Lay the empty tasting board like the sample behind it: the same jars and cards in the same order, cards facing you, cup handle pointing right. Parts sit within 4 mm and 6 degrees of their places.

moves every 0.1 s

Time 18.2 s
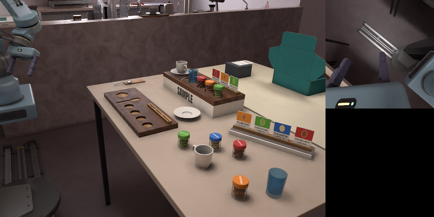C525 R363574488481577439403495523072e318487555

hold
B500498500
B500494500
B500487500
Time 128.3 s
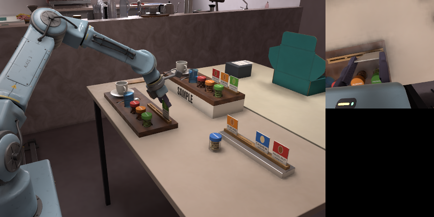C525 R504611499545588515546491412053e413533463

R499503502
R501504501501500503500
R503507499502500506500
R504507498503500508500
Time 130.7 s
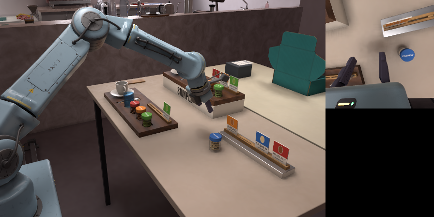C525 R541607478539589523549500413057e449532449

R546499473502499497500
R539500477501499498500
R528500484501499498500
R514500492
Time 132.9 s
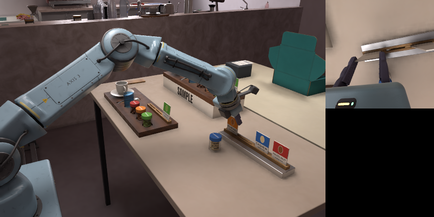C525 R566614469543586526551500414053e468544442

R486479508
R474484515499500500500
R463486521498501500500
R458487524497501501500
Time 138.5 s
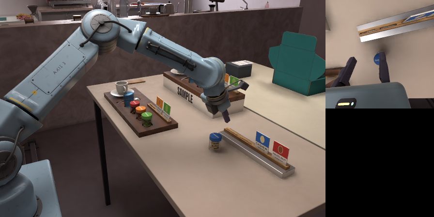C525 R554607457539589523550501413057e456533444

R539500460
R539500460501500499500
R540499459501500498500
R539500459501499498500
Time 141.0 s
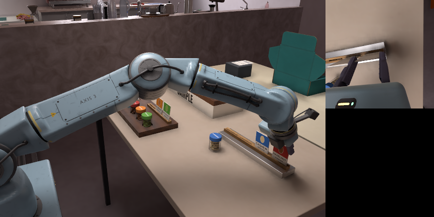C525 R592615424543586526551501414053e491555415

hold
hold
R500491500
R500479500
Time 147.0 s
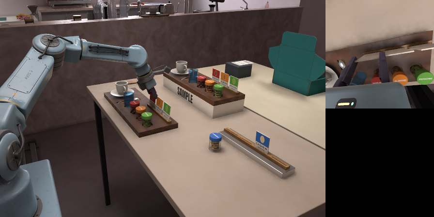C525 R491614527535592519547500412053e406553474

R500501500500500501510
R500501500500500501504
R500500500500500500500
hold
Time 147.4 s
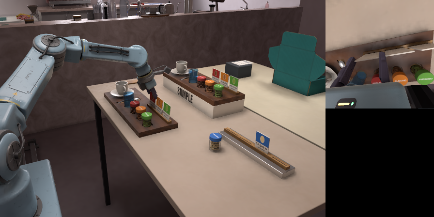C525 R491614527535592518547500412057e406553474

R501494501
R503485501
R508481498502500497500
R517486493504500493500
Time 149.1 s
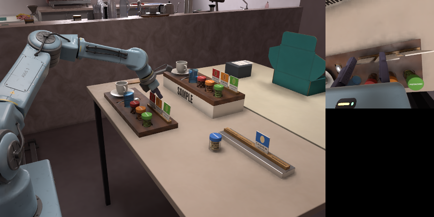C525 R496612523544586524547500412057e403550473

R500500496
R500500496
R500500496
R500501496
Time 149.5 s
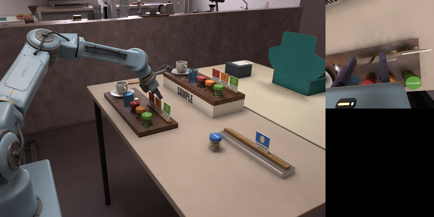C525 R496612521545586524547500412057e403549472

R501501496
R501500497
R502499497
R502499497
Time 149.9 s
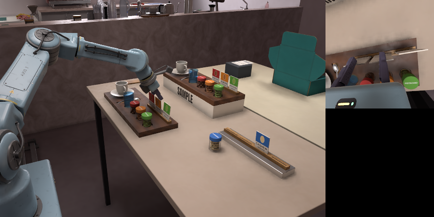C525 R496612519544586524547500412057e403548472

R502500497
R502500497
R502500498
R503500498
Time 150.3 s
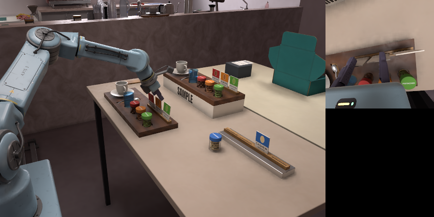C525 R497612518544586524547500412057e404548472

R504500498
R505500498
R509500495500500500460
R516501488500499500460
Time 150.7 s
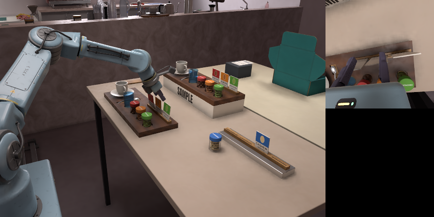C525 R499612517545586524547500412054e406547471

R518501482500499500460
R512501479500500500463
R504500483
R499500490
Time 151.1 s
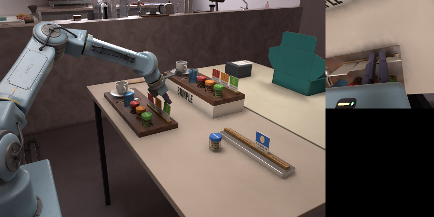C525 R505612509545586524547500412003e410543469

R497500496
R498500499
hold
hold
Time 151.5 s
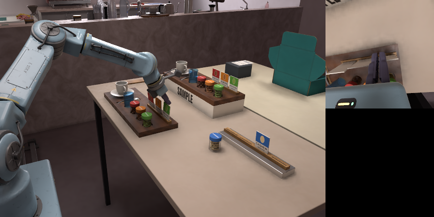C525 R504612508545586524547500412003e409542469

hold
R499500498
R499500496
R499500496
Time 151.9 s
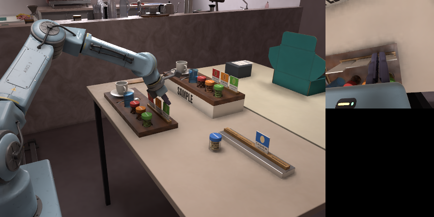C525 R504612507544586524547500412003e409542469

R500500497
R500500497
R501500496
R501500496
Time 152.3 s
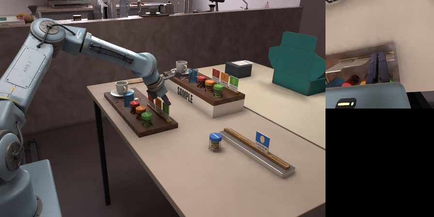C525 R504612505544586524547500412003e409541468

R501500496
R501500497
R502500497
R502500497
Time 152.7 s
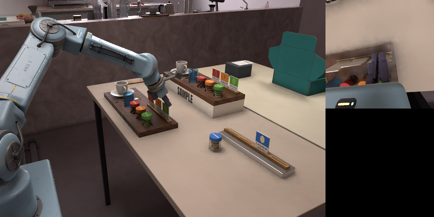C525 R505612504545586524547500412003e410540468

R502499497
R502499497
R502500497
R502500497
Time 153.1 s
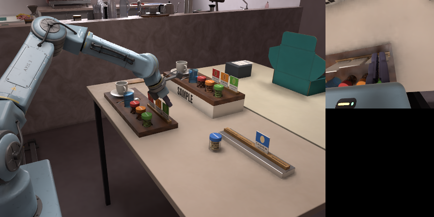C525 R505612503544586524547500412003e410539467

R503500498
R505500498
R506500499
R508495501
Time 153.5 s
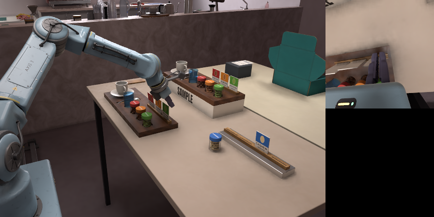C525 R508612502544586524547500412003e412539467

R508488502500500500540
R501476499500500500540
R490467495500500500540
R479465492500500500540
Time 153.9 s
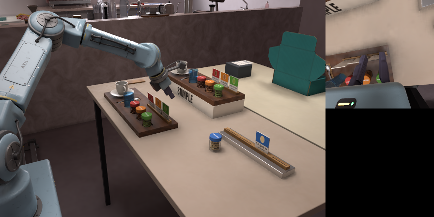C525 R506601501545586524547500412036e411535465

R476469491500500501540
R479476492500500500529
R485484494
R492492497
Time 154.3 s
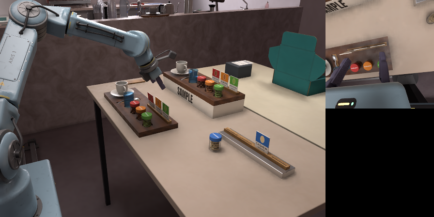C525 R498591498544586524547501412072e402527460

hold
hold
R500500500
R499501502
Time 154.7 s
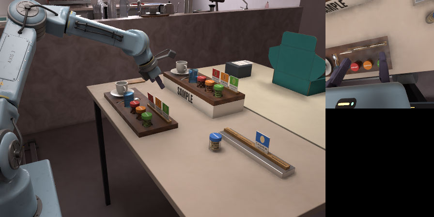C525 R498591498544586524547500412072e401527459

R494505512
R487511525
R481515536
R478518543
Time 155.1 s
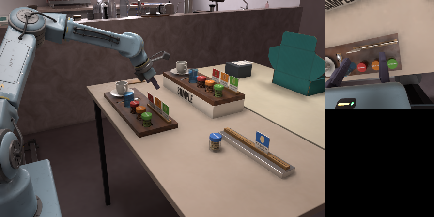C525 R492596510544586524547500412072e398533464

R476520547
R476521546
R477522544
R480523540e492540516
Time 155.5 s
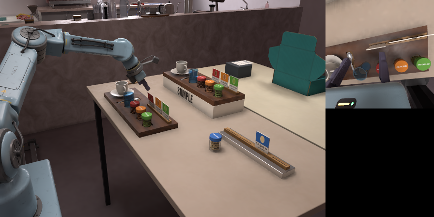C525 R481606529544586524547500412072e393547471

R489526525e493538513
R498526510e497526508
R504515502
R505505501
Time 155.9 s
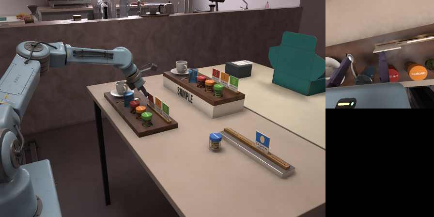C525 R480614534544586524547500412072e392559475

R503500501
hold
hold
hold
R502500499
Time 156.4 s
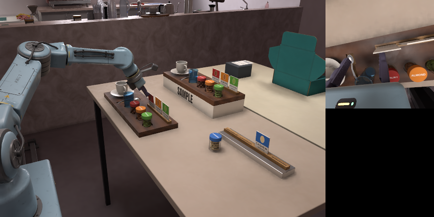C525 R481614534544586524547500412072e393559475

R504500499
R504500498
R503499498
R502499498
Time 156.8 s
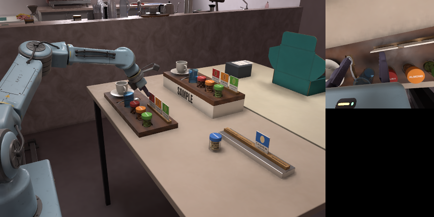C525 R482614534544586524547500412072e394559475

R502500497
R502501497
R502500497
R502500497
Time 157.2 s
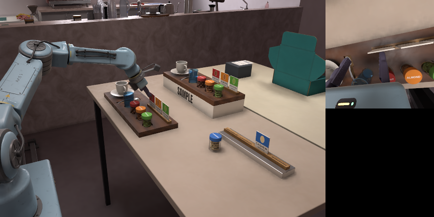C525 R483614532544586524547500412072e394558475

R502500497
R502500497
R502500497
R501500497
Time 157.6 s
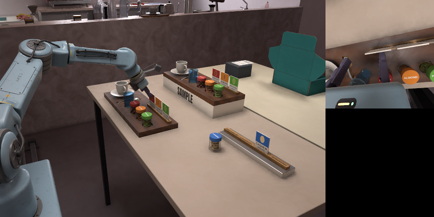C525 R484614531544586524547500412072e394557475

R501501497
R500500497
R500500496
R499500495
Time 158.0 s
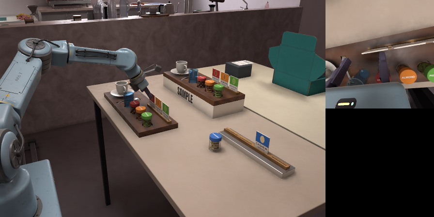C525 R484614529544586524547500412072e394557475

R498499495
R496493495
R496486493
R499475490
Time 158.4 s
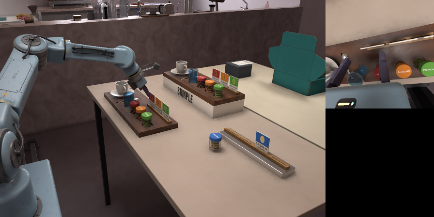C525 R483610527544586524547500412072e392553473

R504466488
R507464484
R509467482
R507473484
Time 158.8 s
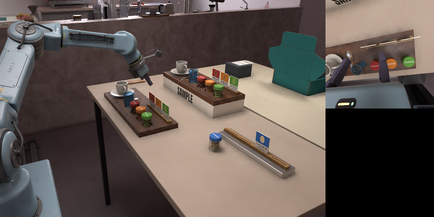C525 R486595520544586524547500412072e392543469

R506481488500500499500
R503490494
hold
hold
hold
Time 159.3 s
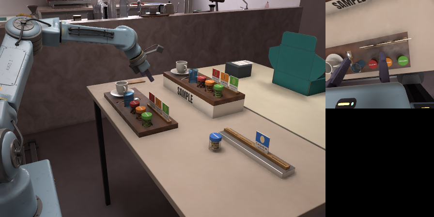C525 R487591517545586524547500412072e393539467

hold
hold
R510502491500499500500
R521504481500497500500
R531506472501496500500
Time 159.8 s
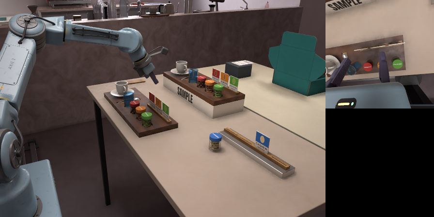C525 R493592512544586526550500413072e396537466

R535506468501495499500
R539507465501494499500
R539507465500494499500
R539507464500495500500
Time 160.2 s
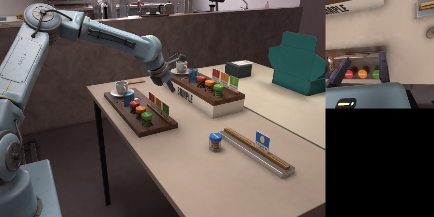C525 R508595499544585530556500417072e411530461

R539507464501495500500e540491486
R539507464501494499500
R538507466501494499500
R538507465501495499500
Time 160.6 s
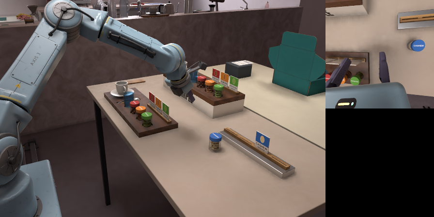C525 R527599481541584535564501423072e429526455

R539507465501495499500
R538507466501494500500
R539508465501494500500
R538509465500495499500
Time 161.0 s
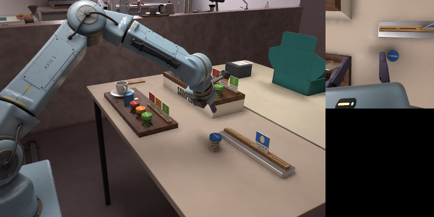C525 R544602466539583539570501429072e447527446

R537510465500495499500e539512482
R536513465501494499500e540515480
R535518465501494499500
R532522466501495500500
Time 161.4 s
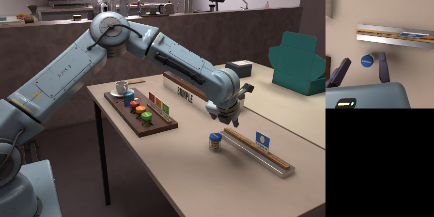C525 R560609451537583543576500435072e464533437

R530524467501496500500
R524521473501496499500
R517516480501497499500
R509508490
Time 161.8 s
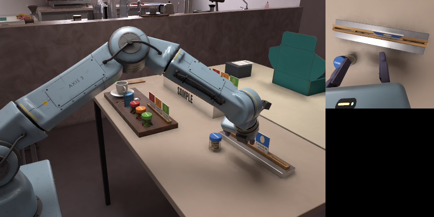C525 R569617440535582546579500439072e477541428

R503503497
hold
hold
R500512500501500499500
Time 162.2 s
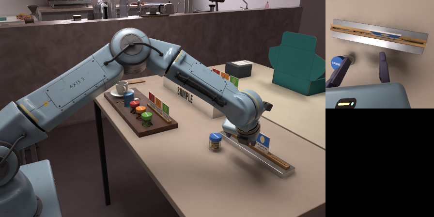C525 R569617440535581546579500439072e478542427

R500525500
R500531500501500499500
R500529500502500499500e508517502
R502521502
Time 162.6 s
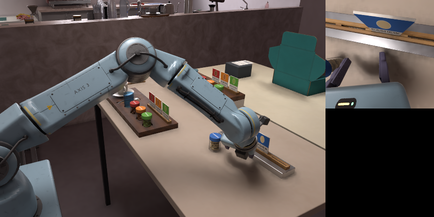C525 R570629440536580548579501439072e481548428

R505514506
R507505508500500499500
R510501509501500499500
R515500512502500498500
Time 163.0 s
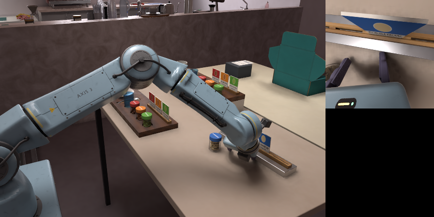C525 R573632443537579549579500439072e483552428

R517500513503500498500
R517500512503500498500
R517499511503500497500
R517499510503500497500
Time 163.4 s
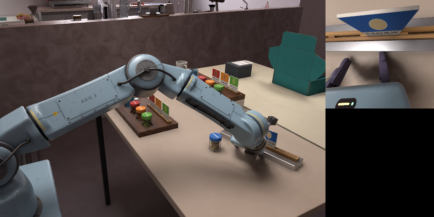C525 R580632448540576552579500439072e486558427

R517499511503500498500
R517499512503500498500
R517499511503500497500
R518500511503500497500
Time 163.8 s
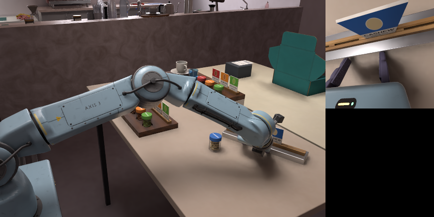C525 R588632453543572555579500439072e490565424

R517500511503500497500
R517499510503500498500
R516499509503500498500
R510499506
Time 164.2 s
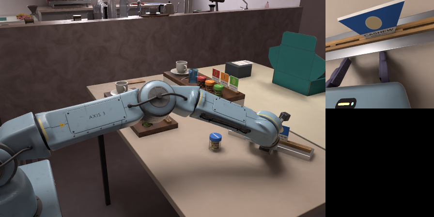C525 R594632457544568558579500439072e493574421

R504500502
hold
hold
R495495493
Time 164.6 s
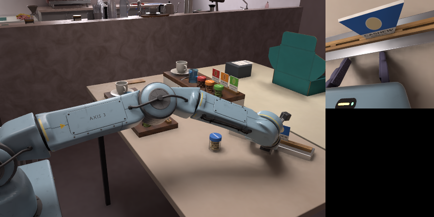C525 R595631457544568558579500439072e494575420

R488487484
R482476478498502502500e487460509
R481468476495504505500e484459510
R482463477493505506500e483461508
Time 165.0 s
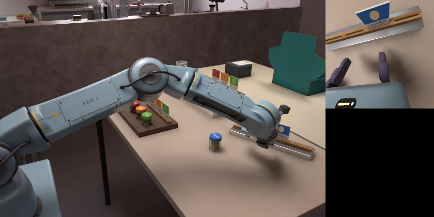C525 R587620448544572553577501436072e489560423

R482460476492505507500e483465506
R483460477492505508500
R484462478492506508500
R486469481493505506500
